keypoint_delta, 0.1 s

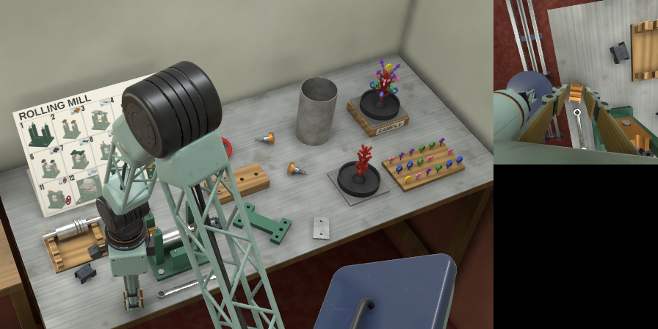R -209 1564 979, -1 100 0, -17 0 99, 46. Base. Camera 1611, 3 74 67, 100 -4 0

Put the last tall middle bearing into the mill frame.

R500500500493500539507500460 B500500500
